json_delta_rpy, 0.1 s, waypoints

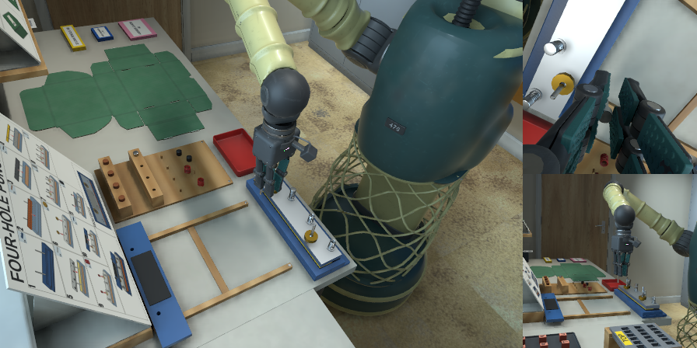R 649 -64 135, 0 -1 -100, 100 0 0, 12. Base. Camera 1132 301 756, -55 -45 -70, -70 71 11

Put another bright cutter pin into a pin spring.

{"arm": {"position": {"x": -41.7, "y": 86.7, "z": 2.0}, "rotation": {"roll": 0.2, "pitch": 0.3, "yaw": 0.0}, "grip": 0.00}, "base": {"forward": 0.3, "left": 0.1, "turn_left": 0.0}}
